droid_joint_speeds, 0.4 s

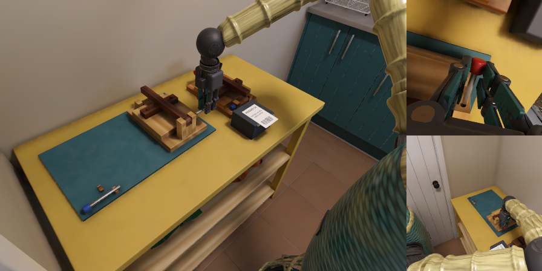R joints 135 40 38 113 117 63 149, 675 -223 111, -1 0 -100, -99 14 1, 20. Torso joints 531. Base. Camera 278 367 670, 40 -58 -71, -80 -60 4

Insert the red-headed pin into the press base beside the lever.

[-0.04, -0.06, 0.02, -0.01, 0.00, -0.03, 0.04, 1.00, 0.000, 0.000, 0.000, 0.000]
